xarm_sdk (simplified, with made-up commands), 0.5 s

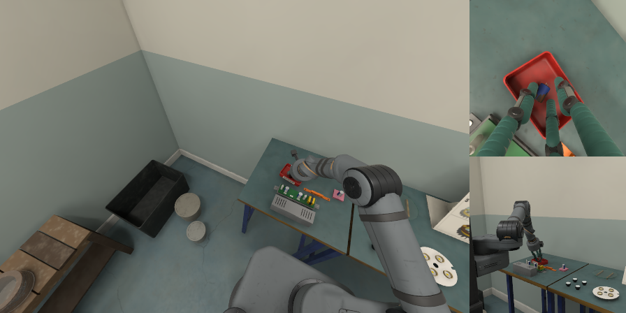R 604 162 31, 47 14 -87, 88 -4 47, 34. Camera 7 205 807, 55 30 -78, 48 -88 0
arm.set_servo_cartesian([603.6, 162.5, 31.4, 152.0, -8.1, 91.9])
arm.set_gripper_position(228)

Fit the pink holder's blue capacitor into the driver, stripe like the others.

arm.set_servo_cartesian([597.8, 154.6, 82.4, 153.0, -8.1, 91.7])
